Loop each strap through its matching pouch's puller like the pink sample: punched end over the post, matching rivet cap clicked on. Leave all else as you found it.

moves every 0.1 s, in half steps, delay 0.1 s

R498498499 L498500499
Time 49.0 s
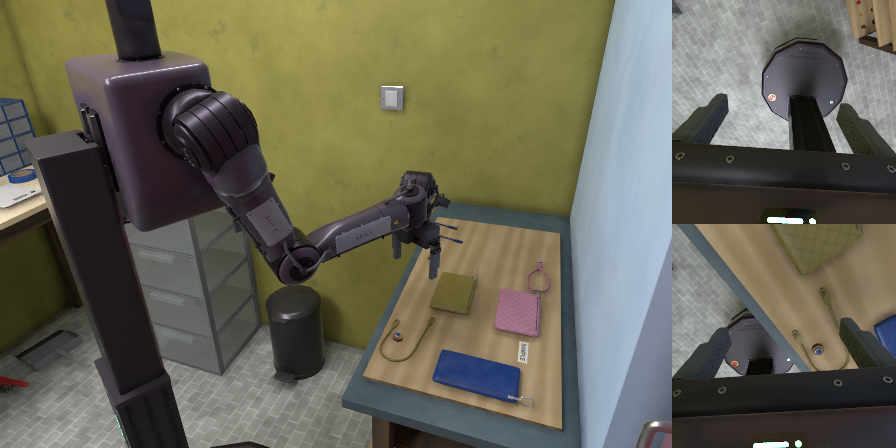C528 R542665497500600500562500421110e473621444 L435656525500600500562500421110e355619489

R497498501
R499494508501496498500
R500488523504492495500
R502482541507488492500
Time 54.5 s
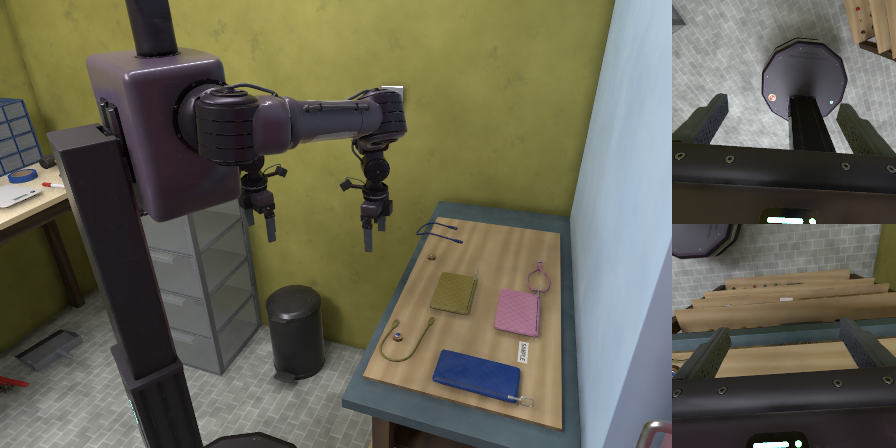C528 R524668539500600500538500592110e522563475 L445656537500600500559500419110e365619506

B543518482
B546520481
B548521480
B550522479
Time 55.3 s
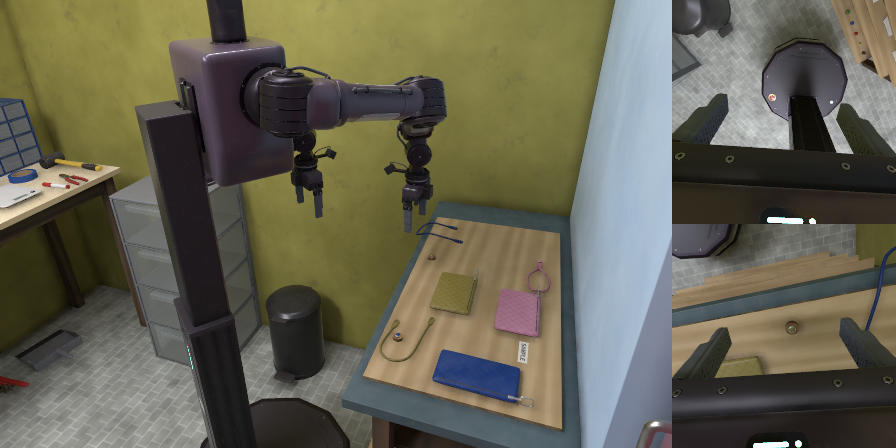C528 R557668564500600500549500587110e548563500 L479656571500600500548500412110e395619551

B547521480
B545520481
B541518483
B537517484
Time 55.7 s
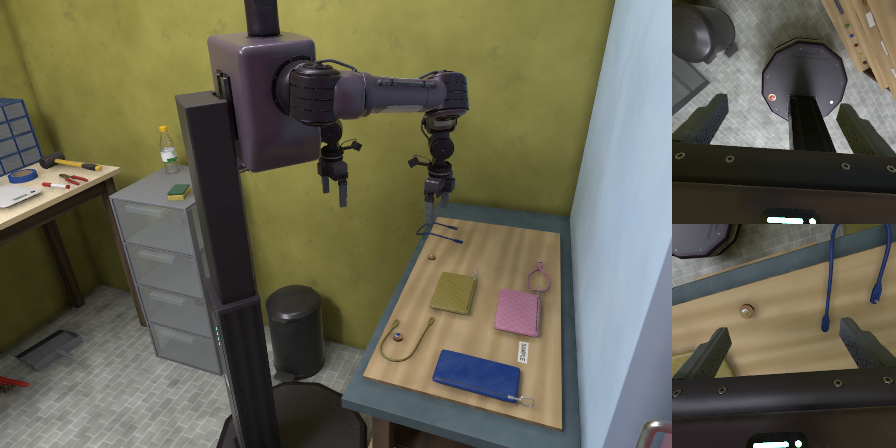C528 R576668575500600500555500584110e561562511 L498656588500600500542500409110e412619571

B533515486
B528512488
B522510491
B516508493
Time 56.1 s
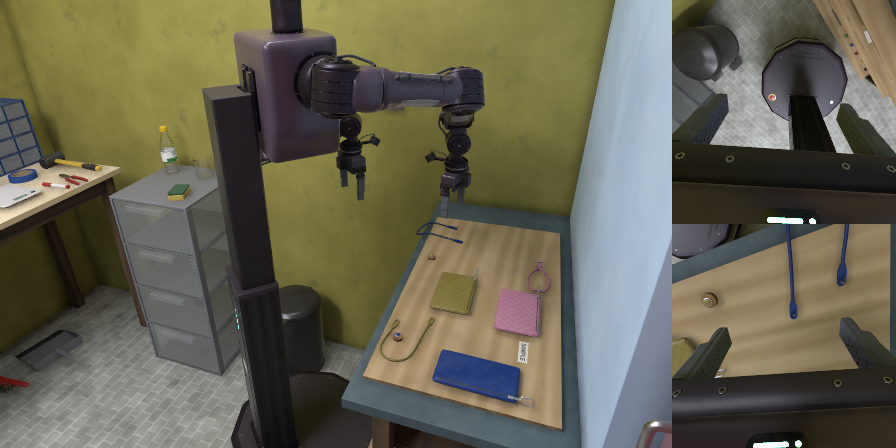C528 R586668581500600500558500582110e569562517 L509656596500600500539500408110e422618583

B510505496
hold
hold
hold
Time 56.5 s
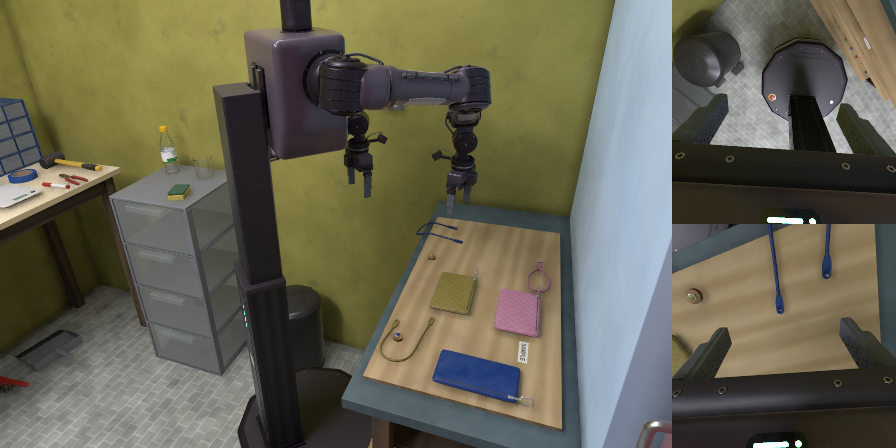C528 R589668582500600500559500581110e571562519 L512656599500600500538500408110e424618586

hold
hold
hold
hold
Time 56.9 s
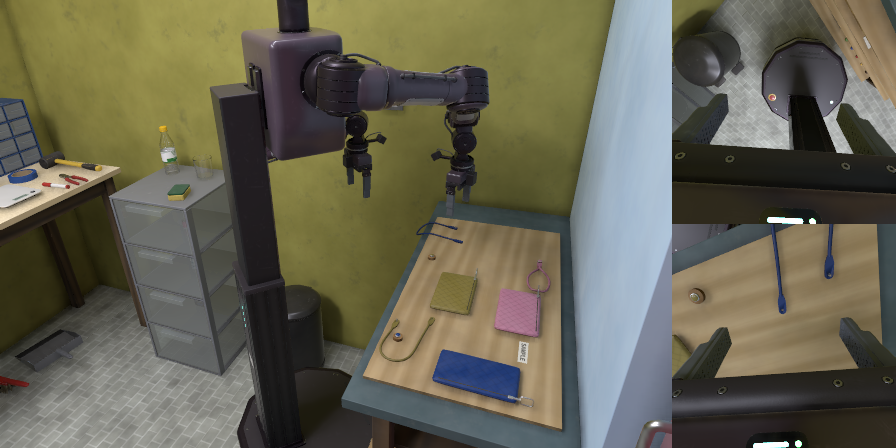C528 R589667582500600500559500581110e571563519 L512656598500600500538500408110e425619585

hold
hold
hold
R497522497500500500460
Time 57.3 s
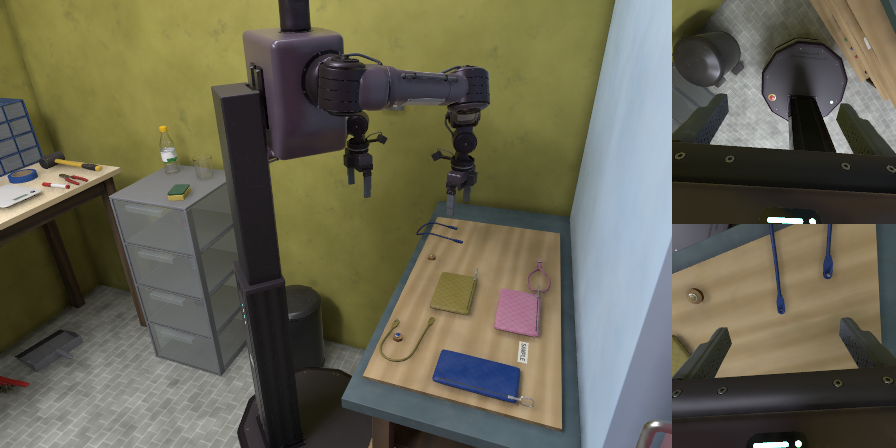C528 R589667582500600500559500581110e571563519 L512656598500600500538500408110e425619585

R495548496500500500460
R493570495500498500460
R495576496500498500460
R495564496501498498460
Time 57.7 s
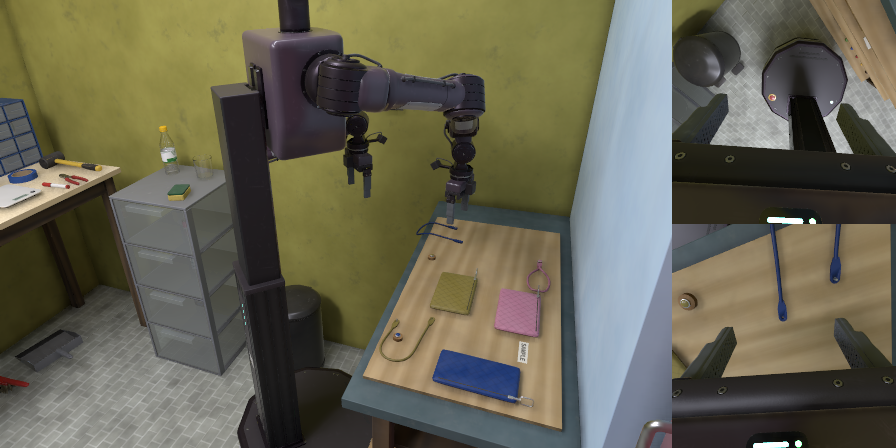C528 R588682581500600500558501581077e568571522 L512656598500600500538500408110e425619585

R495542496501500498460
R497518497500500500460
R499504497502500501467
hold
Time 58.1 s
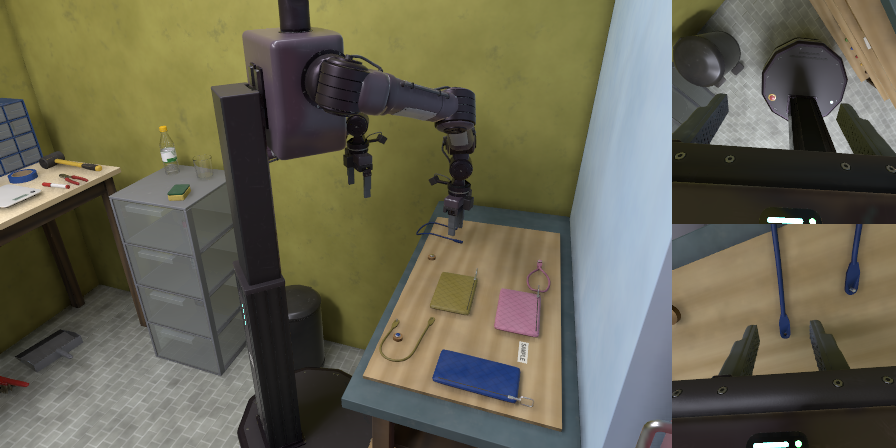C528 R588687581500600500558500582036e566575524 L512656598500600500538500408110e425619585

hold
hold
hold
R496514499
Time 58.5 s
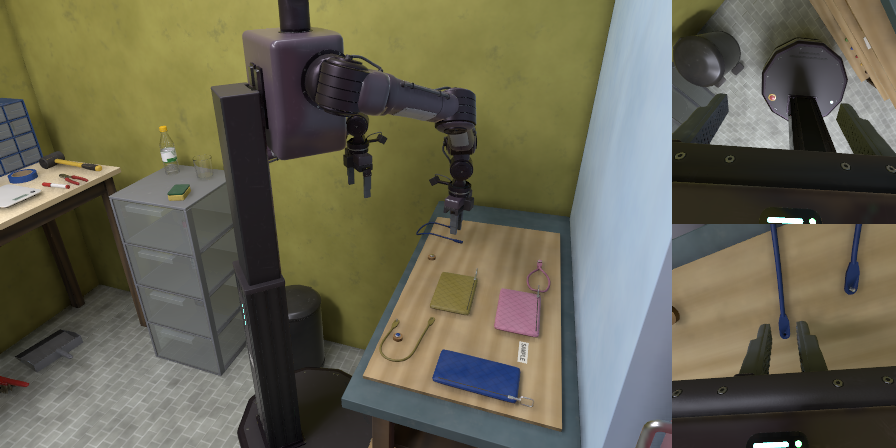C528 R588688581500600500558500582024e566575523 L512656598500600500538500408110e425619585

R496530499498498499500
R496530499
R498522499
R499520497
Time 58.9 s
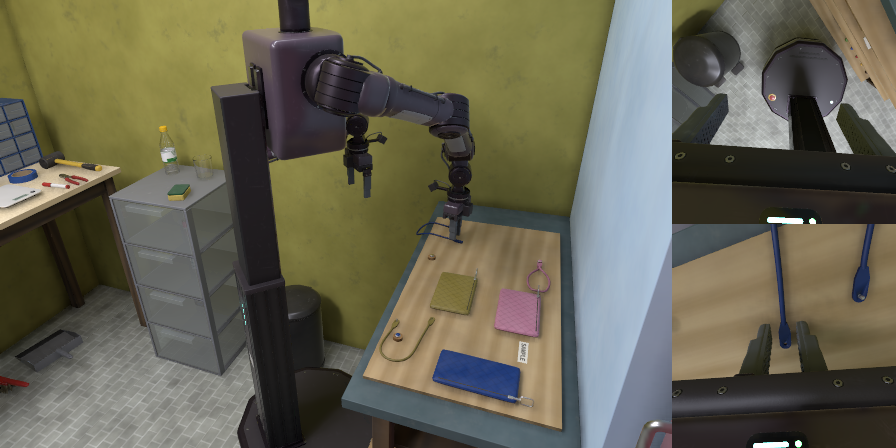C528 R588694581500600499557501582024e563580527 L512656598500600500538500408110e425619585

R497518497
R497510497
hold
hold
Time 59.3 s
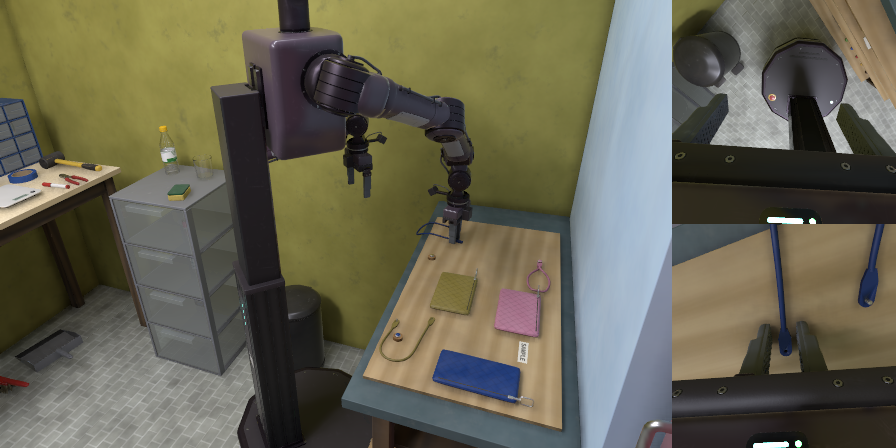C528 R588696581500600500557500582024e561581528 L512656598500600500538500408110e425619585

hold
R499498497
R499498497500500500476
hold
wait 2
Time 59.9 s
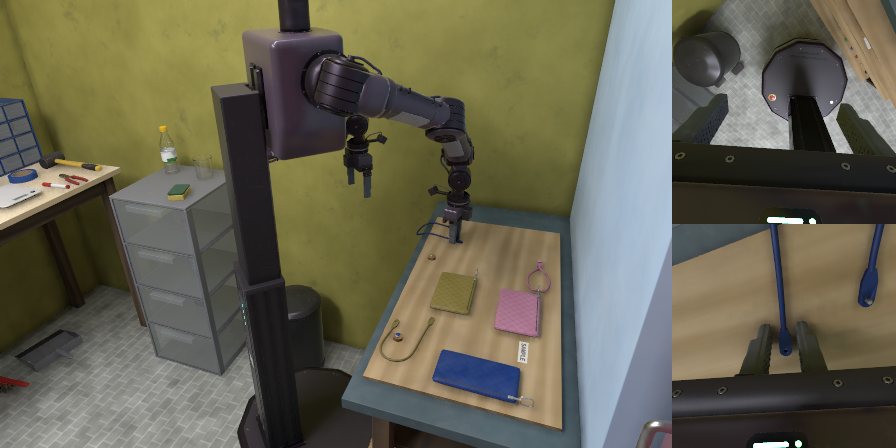C528 R588696581500600500557500582024e561581528 L512656598500600500538500408110e425619585

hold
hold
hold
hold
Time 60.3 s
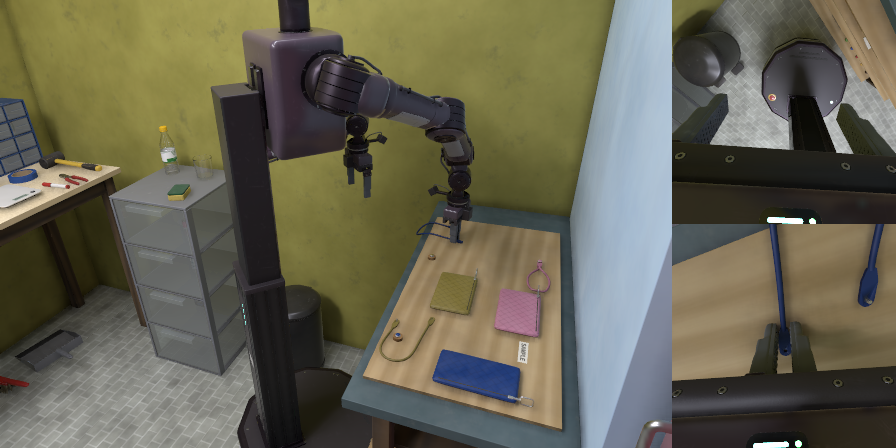C528 R588696581500600500557500582011e561581528 L512656598500600500538500408110e425619585

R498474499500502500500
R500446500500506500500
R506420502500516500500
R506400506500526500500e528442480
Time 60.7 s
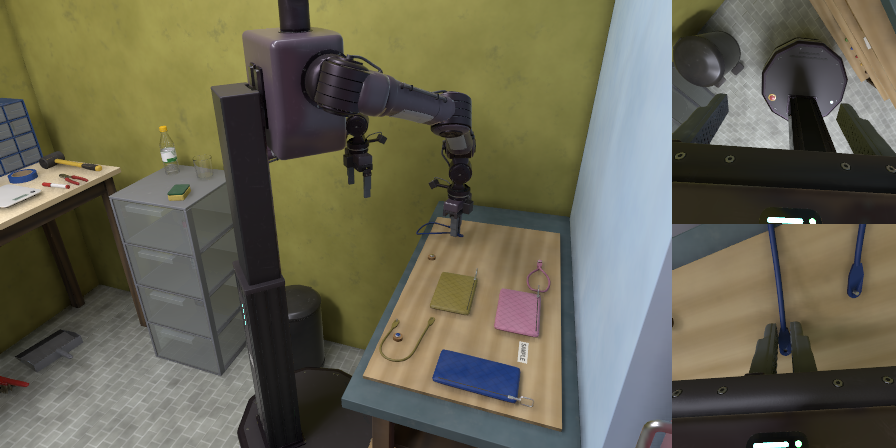C528 R588686582500600500562500578012e566575524 L512656598500600500538500408110e425619585

R511384512500536500500e524438487
R512378515500542500500e517442487
R511376517499544502500e510444495
R514374515499546502500e506428506
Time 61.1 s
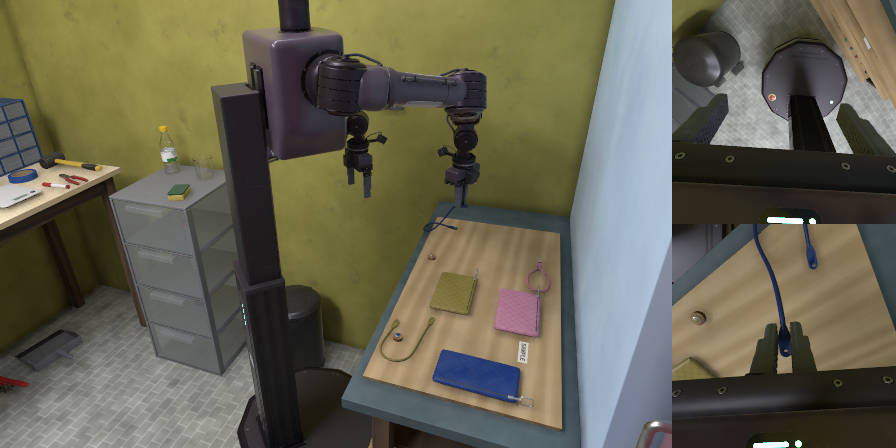C528 R591659585500600500583500556011e571561520 L512656598500600500538500408110e425618585

R512374515500546500500e500408511
R510376514500544500500e492402516
R509376512500544500500e483402517
R506378508499544502500e478414514
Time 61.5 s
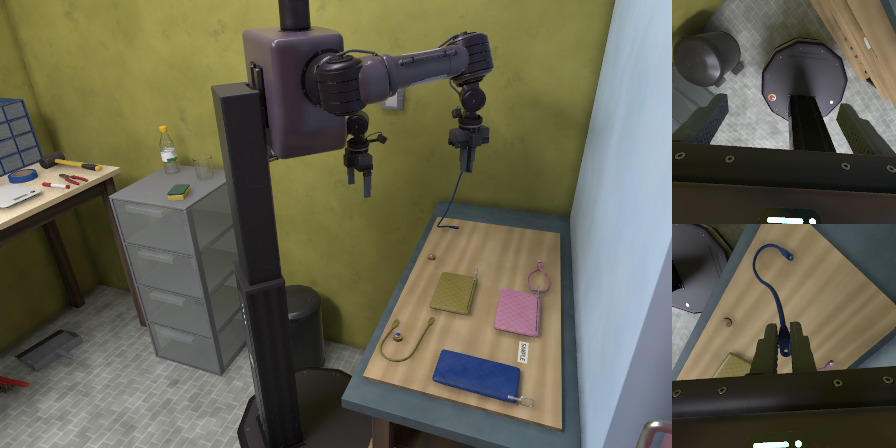C528 R594632589500600500597500524011e570540521 L512656598500600500538500408110e425618586

R505390504499540502500e475424510
R502408501500534500500e476434508
R501432498500524500500e478452507
R499456497500516500500e483468507
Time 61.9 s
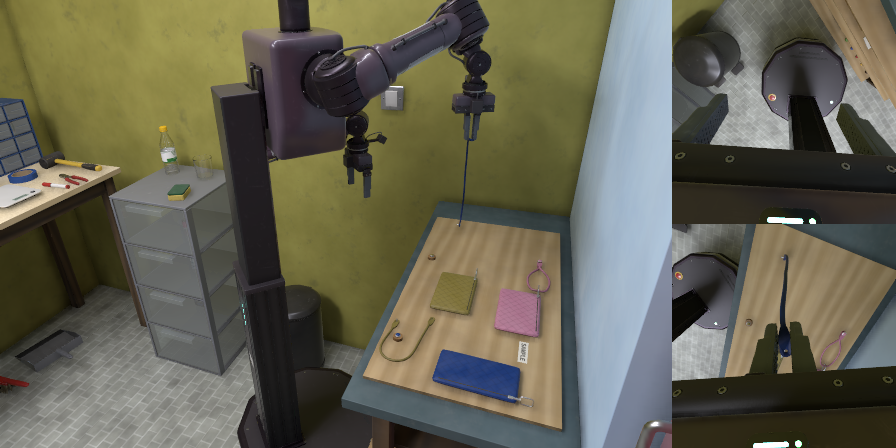C528 R595611589500600500600500499011e565525522 L512656598500600500538500408110e425619585

R499478497500508500500
hold
hold
hold
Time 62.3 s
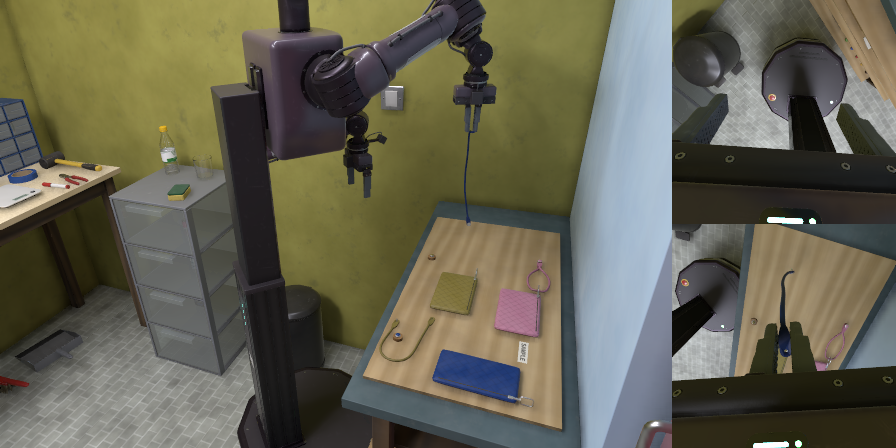C528 R595609589500600500600500495011e564523522 L512656598500600500538500408110e425619585

hold
hold
hold
hold
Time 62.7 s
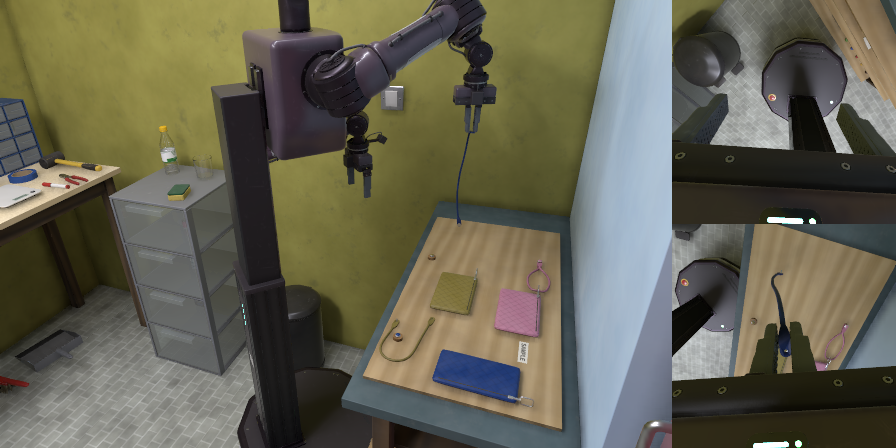C528 R595609589500600500600500495011e564523522 L512656598500600500538500408110e425619585

hold
hold
hold
hold
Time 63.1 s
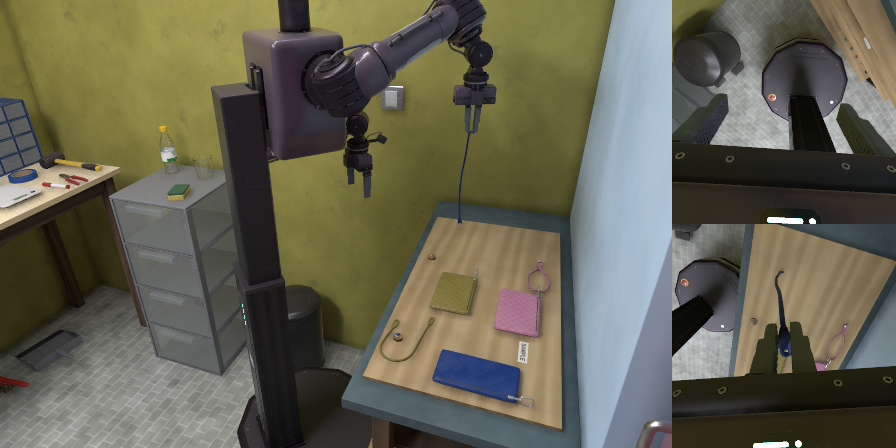C528 R595609589500600500600500495011e564523522 L512656598500600500538500408110e425619585

B499499497
B495494485
B490486468
B485480453
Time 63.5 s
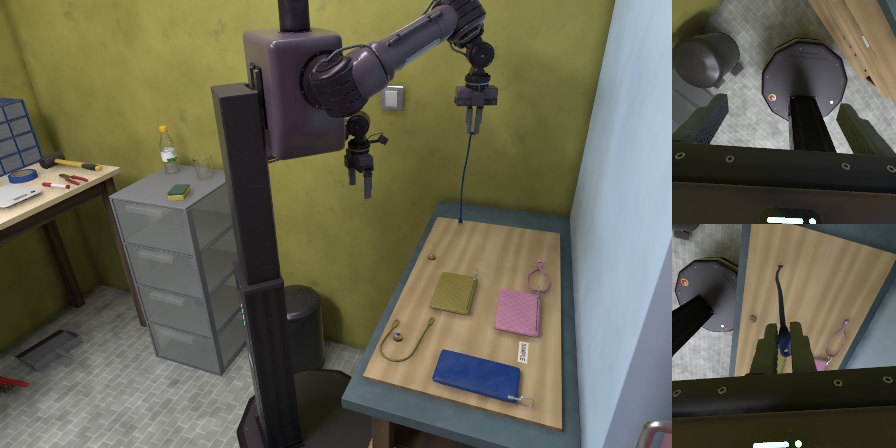C528 R597609582500600499600500491011e562523514 L514657594500600499534499406110e426619584

B481476442
B479473436
B479473435
B481476441
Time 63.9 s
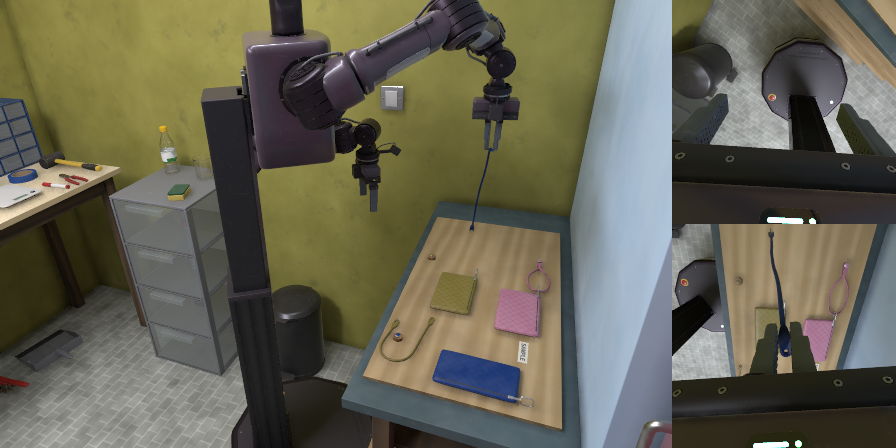C528 R598608539500600501596500472011e551522481 L519656567500600500515500401110e431619577

B484481451
B489486465
B494493483
hold
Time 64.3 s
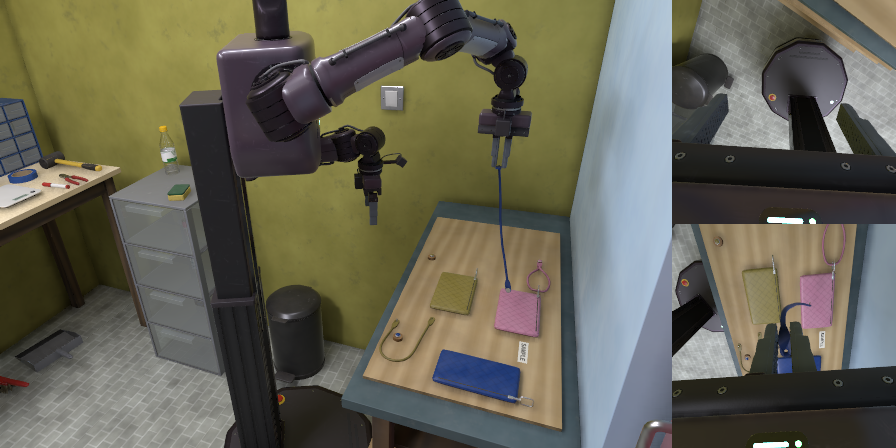C528 R594608516500600501592500461011e542523465 L519656553500600500504500400110e433619571

hold
hold
hold
hold
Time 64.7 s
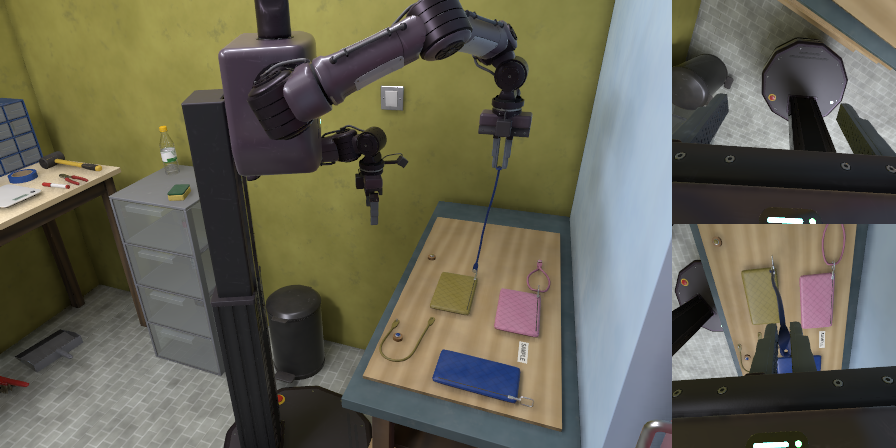C528 R595609518500600500592500462011e542523465 L520656555500600500504500400110e433619572

hold
hold
hold
hold
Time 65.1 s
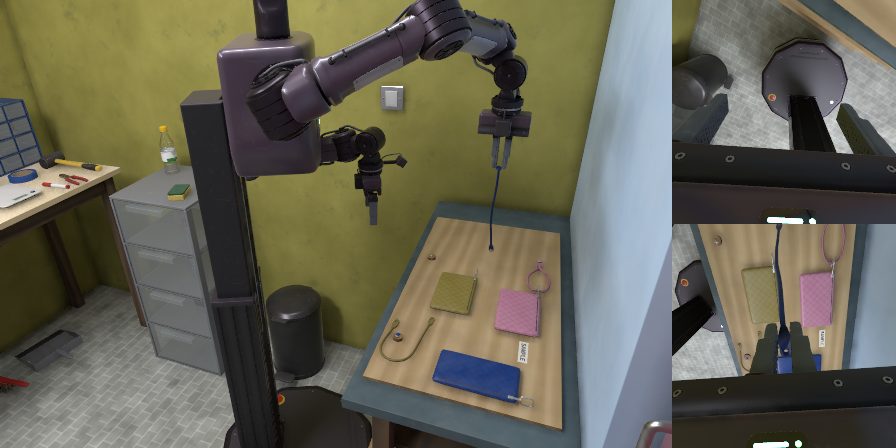C528 R594609517500600500592500461011e542523465 L519656554500600500504500400110e433619572

hold
hold
hold
hold
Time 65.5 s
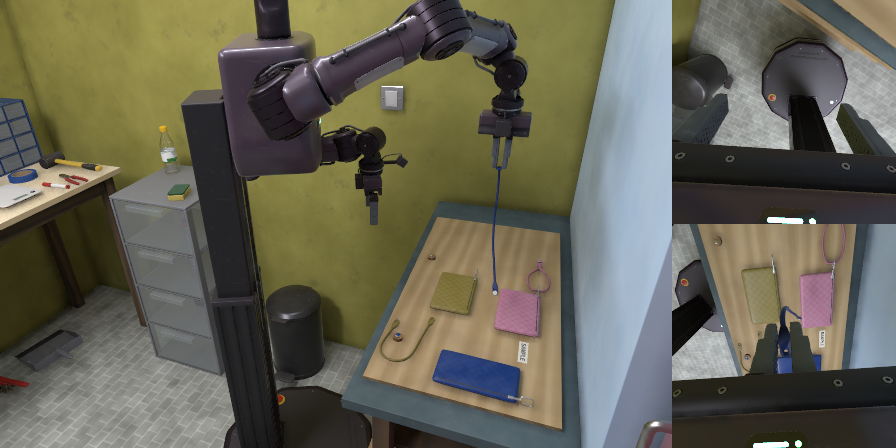C528 R594609517500600500592500462011e542523465 L519656554500600500504500400110e433619572

hold
hold
hold
hold
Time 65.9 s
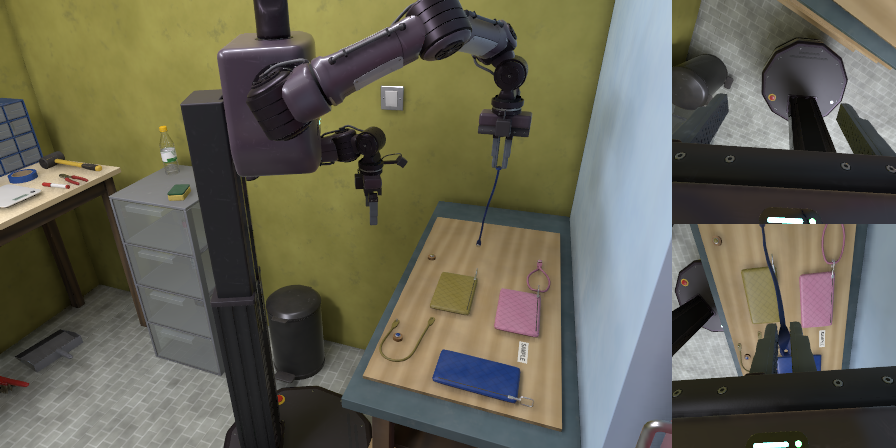C528 R594609517500600500592500461011e542523465 L519656554500600500504500400110e433619572

hold
hold
hold
hold
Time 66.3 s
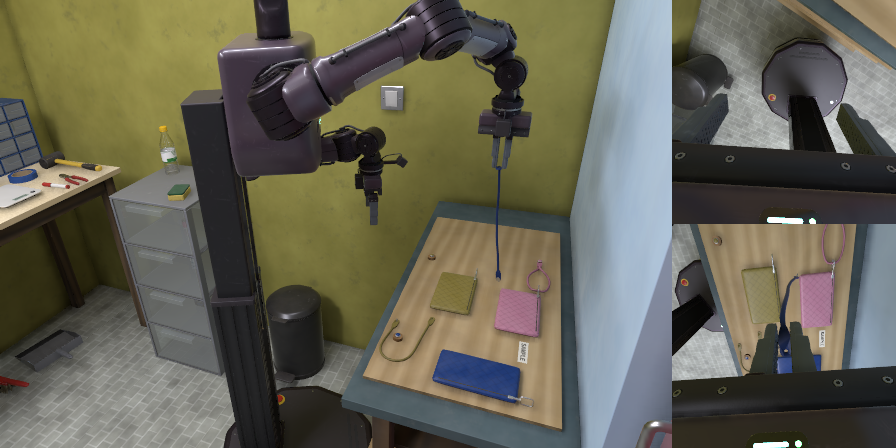C528 R594609517500600500592500462011e542523465 L519656554500600500504500400110e433619572

hold
hold
hold
hold
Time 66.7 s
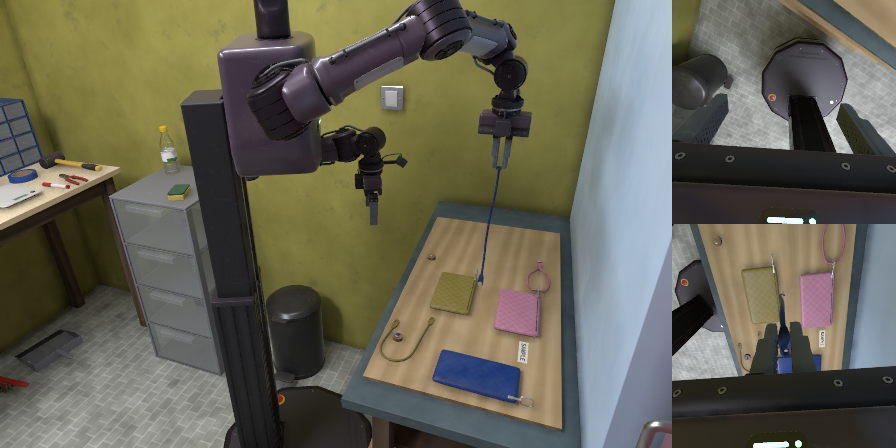C528 R594609517500600500592500461011e542523465 L519656554500600500504500400110e433619572

hold
hold
hold
hold
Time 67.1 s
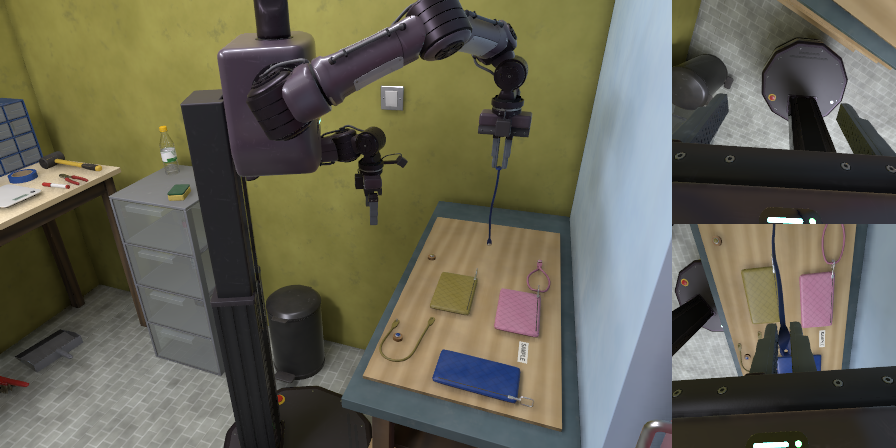C528 R594609517500600500592500461011e542523465 L519656554500600500504500400110e433619572

hold
hold
hold
hold
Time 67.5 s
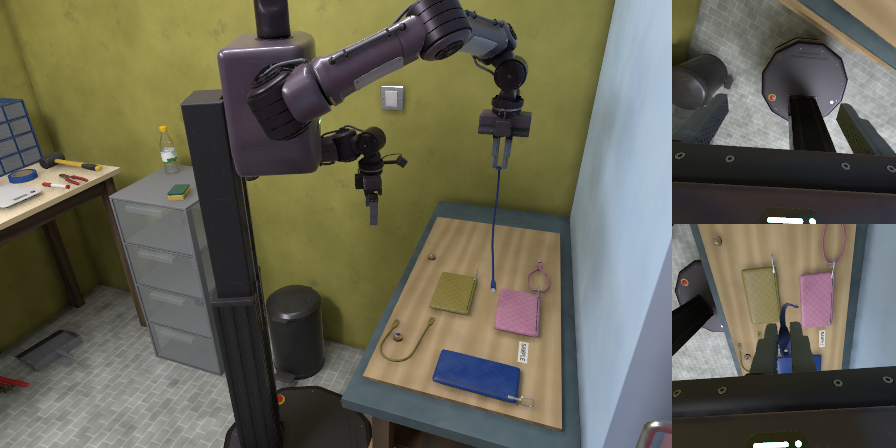C528 R594609517500600500592500461011e542523465 L519656554500600500504500400110e433619572

hold
hold
hold
hold
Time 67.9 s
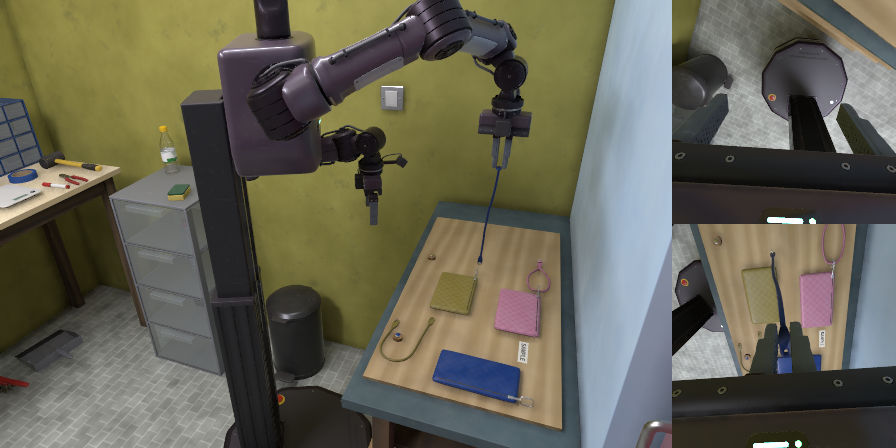C528 R594609517500600500592500461011e542523465 L519656554500600500504500400110e433619572

hold
hold
hold
hold
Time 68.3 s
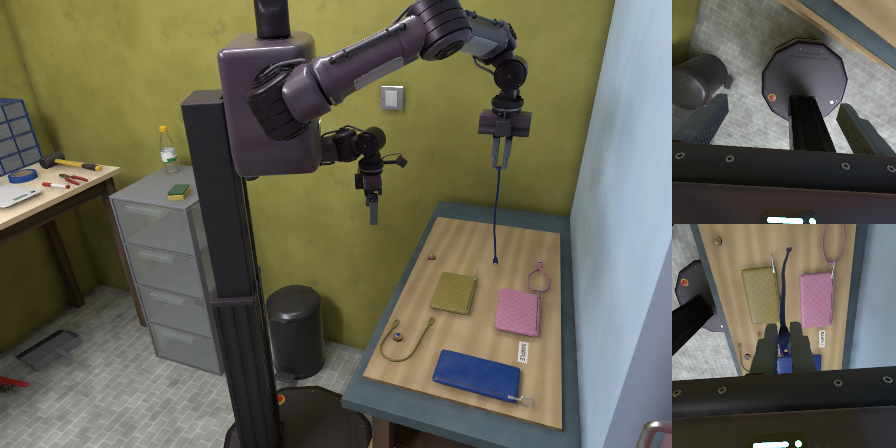C528 R594609517500600500592500461011e542523465 L519656554500600500504500400110e433619572

hold
hold
hold
hold
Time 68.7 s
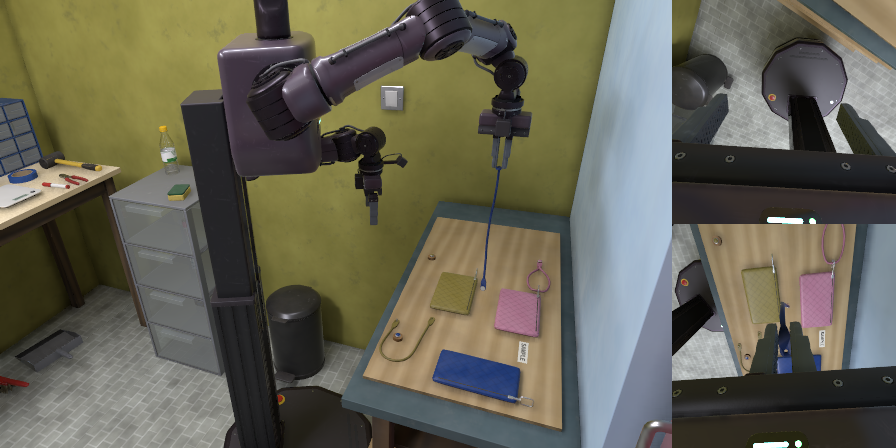C528 R594609517500600500592500461011e542523465 L519656554500600500504500400110e433619572

hold
hold
hold
hold
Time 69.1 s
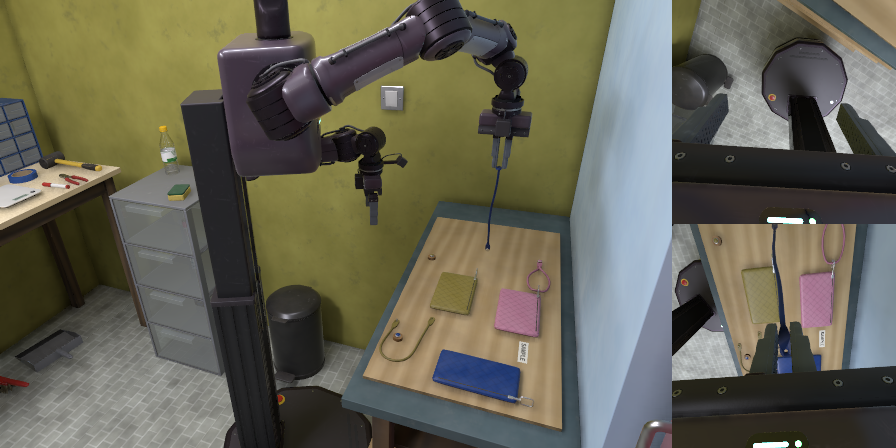C528 R594609517500600500592500461011e542523465 L519656554500600500504500400110e433619572

hold
hold
hold
hold
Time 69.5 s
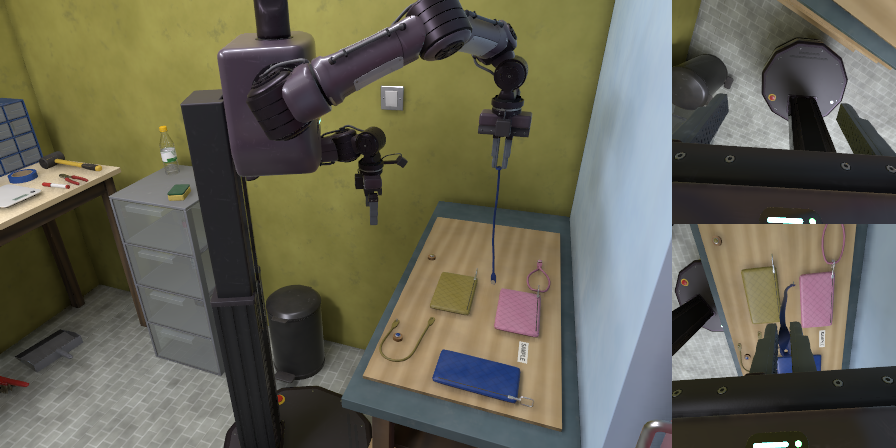C528 R594609517500600500592500461011e542523465 L519656554500600500504500400110e433619572

hold
hold
hold
hold
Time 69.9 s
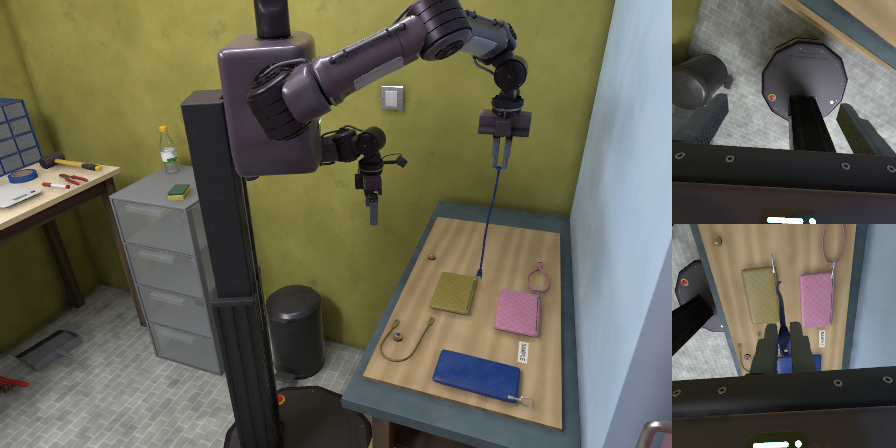C528 R594609517500600500592500461011e542523465 L519656554500600500504500400110e433619572

hold
hold
hold
hold
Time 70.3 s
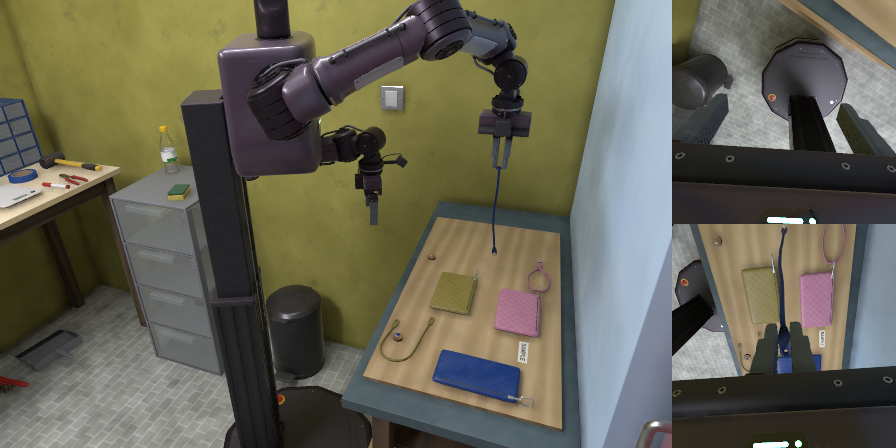C528 R594609517500600500592500461011e542523465 L519656554500600500504500400110e433619572

hold
hold
hold
hold
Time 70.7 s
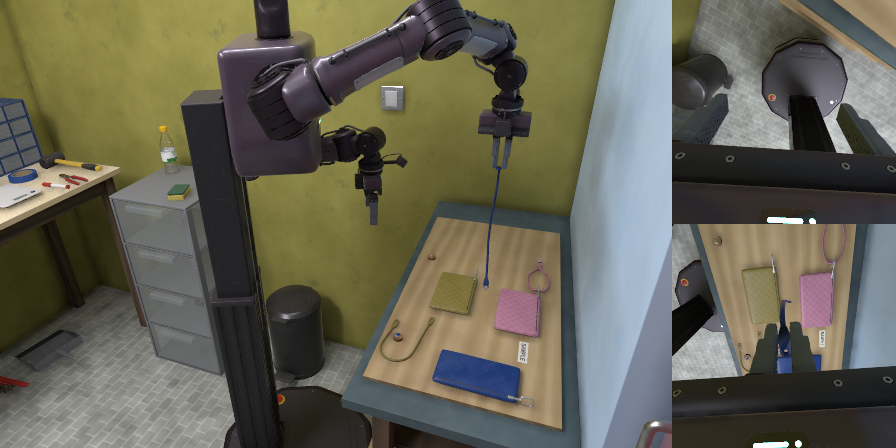C528 R594609517500600500592500461011e542523465 L519656554500600500504500400110e433619572

hold
hold
hold
hold
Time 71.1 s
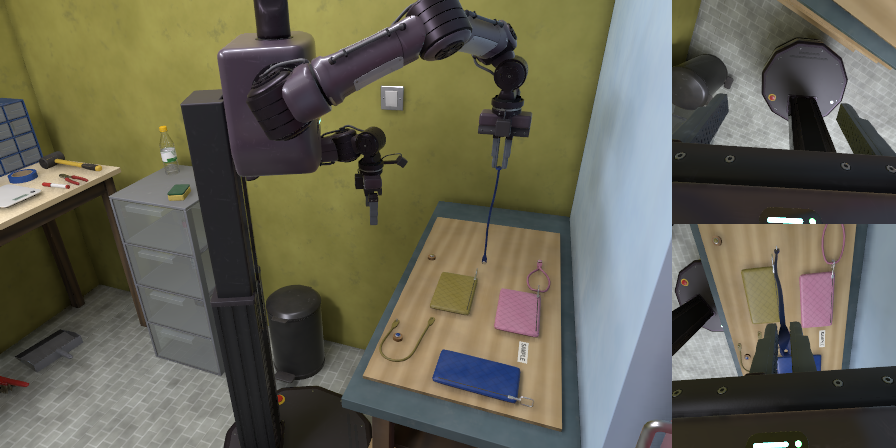C528 R594609517500600500592500461011e542523465 L519656554500600500504500400110e433619572

hold
hold
hold
hold
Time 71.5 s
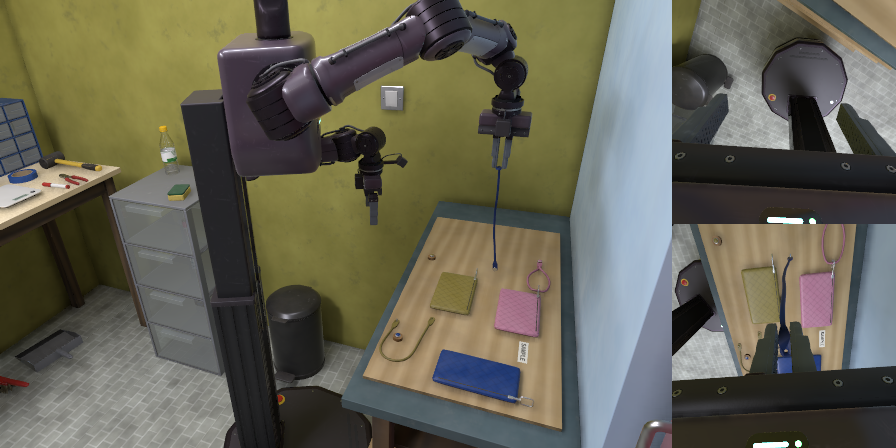C528 R594609517500600500592500461011e542523465 L519656554500600500504500400110e433619572

hold
hold
hold
hold
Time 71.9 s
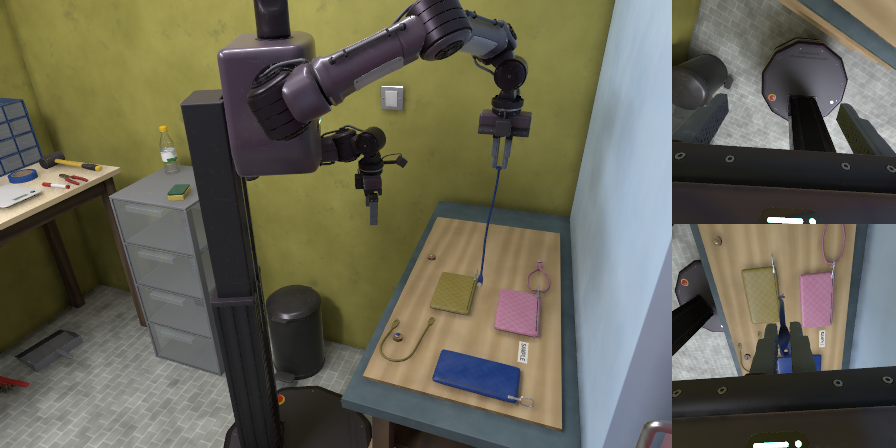C528 R594609517500600500592500461011e542523465 L519656554500600500504500400110e433619572

hold
hold
hold
hold
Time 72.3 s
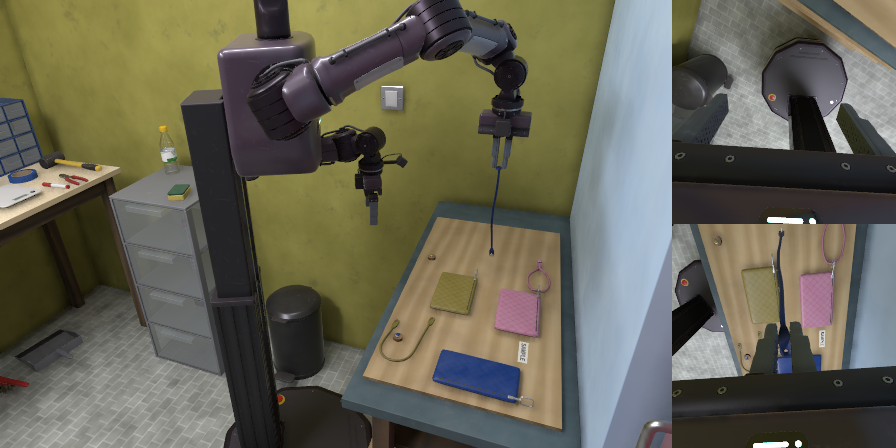C528 R594609517500600500592500461011e542523465 L519656554500600500504500400110e433619572

hold
hold
hold
hold
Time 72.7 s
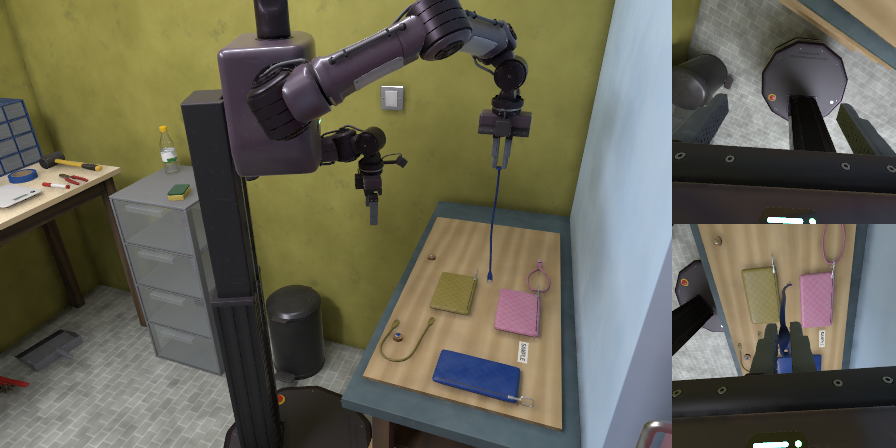C528 R594609517500600500592500461011e542523465 L519656554500600500504500400110e433619572

hold
hold
hold
hold
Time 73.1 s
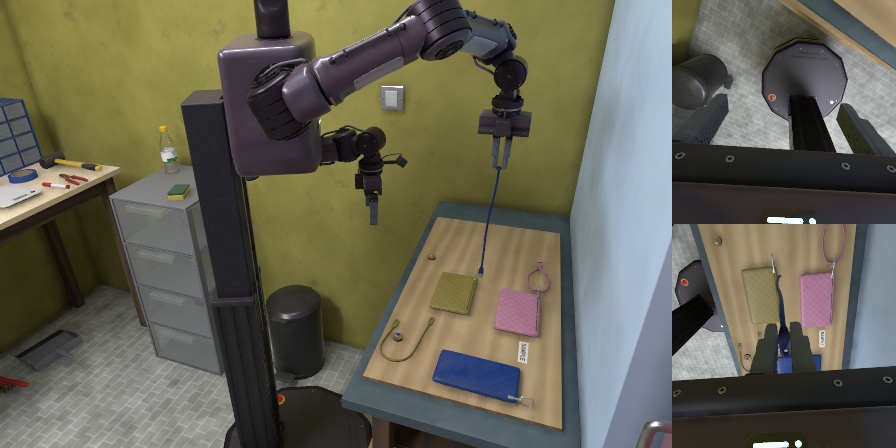C528 R594609517500600500592500461011e542523465 L519656554500600500504500400110e433619572

hold
hold
hold
hold
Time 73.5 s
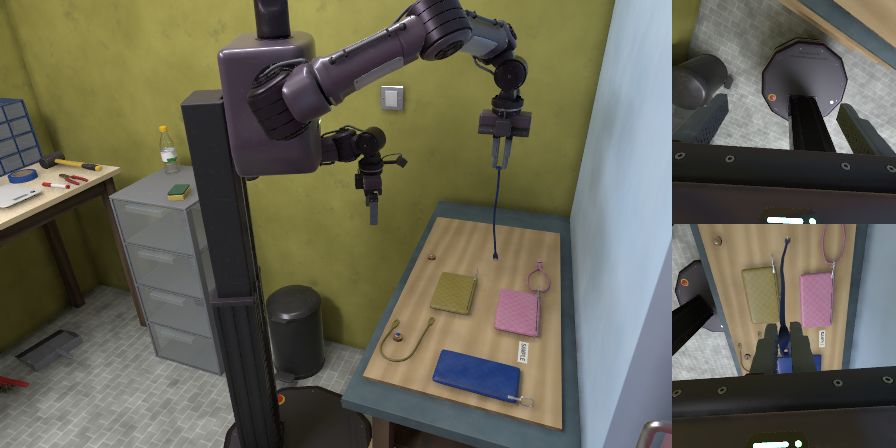C528 R594609517500600500592500461011e542523465 L519656554500600500504500400110e433619572

hold
hold
hold
hold
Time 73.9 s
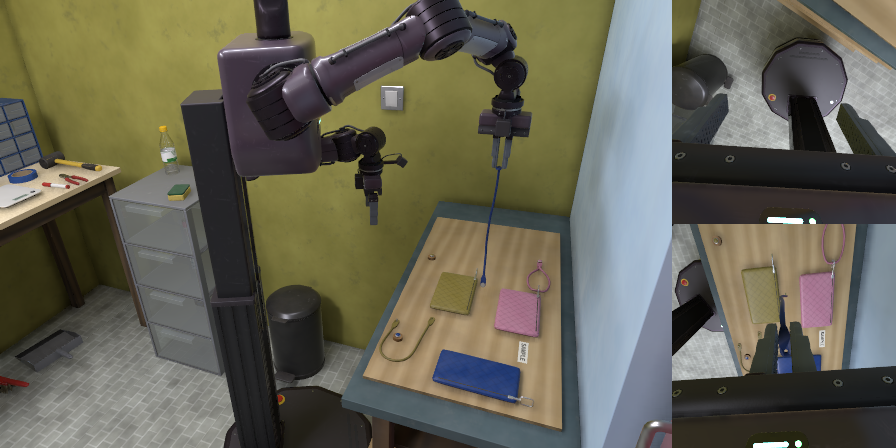C528 R594609517500600500592500461011e542523465 L519656554500600500504500400110e433619572

hold
hold
hold
hold
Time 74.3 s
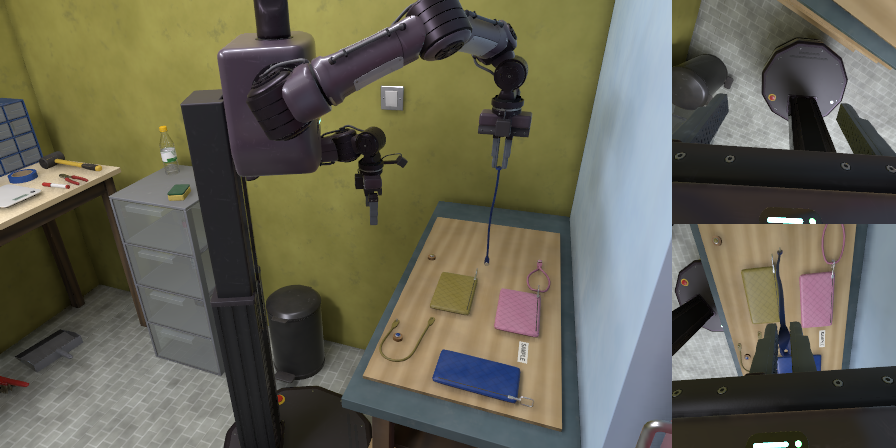C528 R594609517500600500592500461011e542523465 L519656554500600500504500400110e433619572

hold
hold
hold
hold
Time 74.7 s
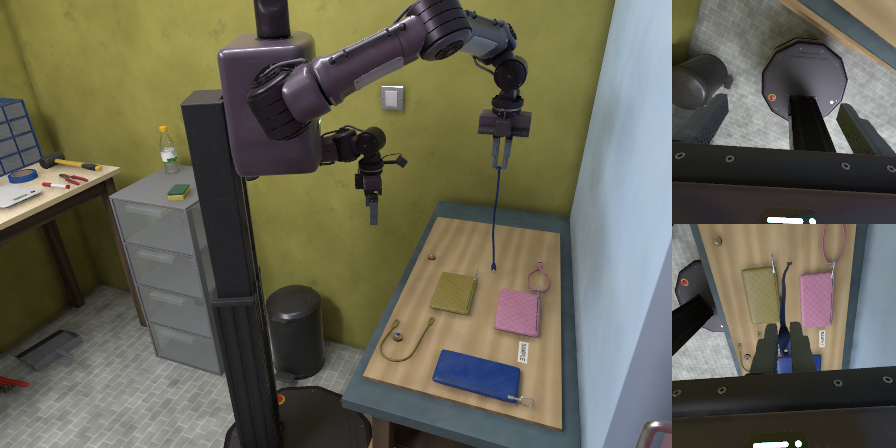C528 R594609517500600500592500461011e542523465 L519656554500600500504500400110e433619572

hold
hold
hold
hold
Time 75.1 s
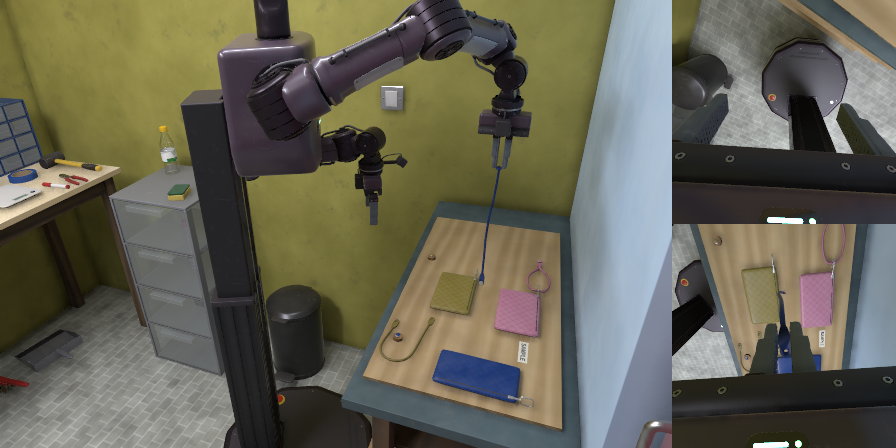C528 R594609517500600500592500461011e542523465 L519656554500600500504500400110e433619572

hold
hold
hold
hold
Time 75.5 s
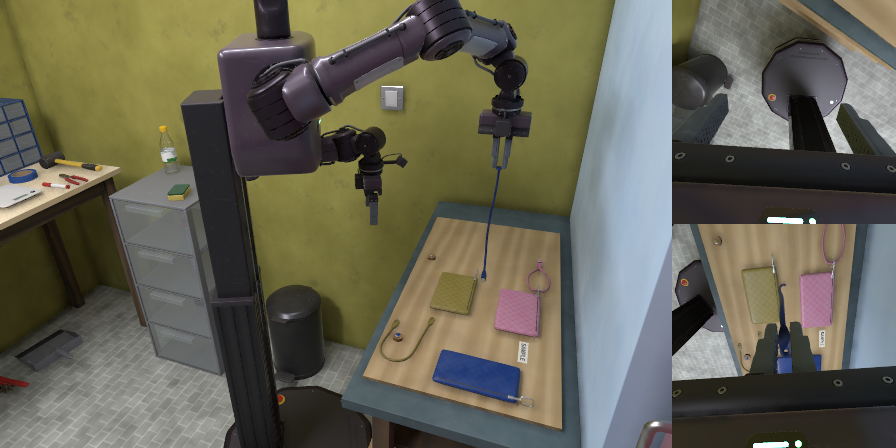C528 R594609517500600500592500461011e542523465 L519656554500600500504500400110e433619572

hold
hold
hold
hold
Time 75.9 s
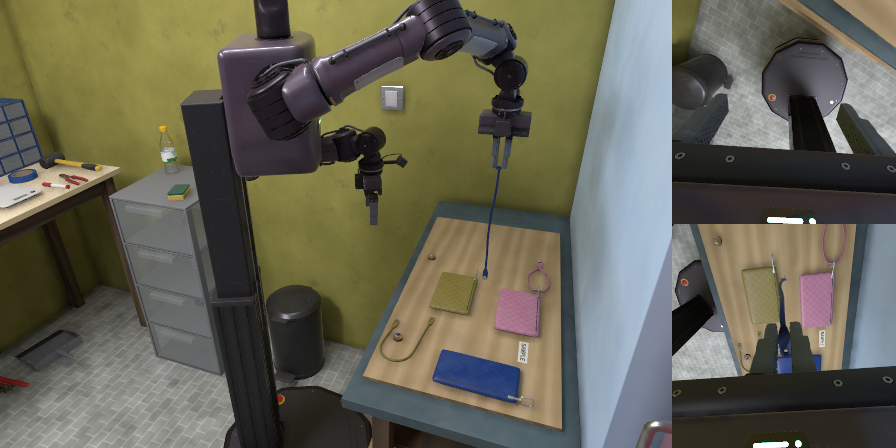C528 R594609517500600500592500461011e542523465 L519656554500600500504500400110e433619572

hold
hold
hold
hold
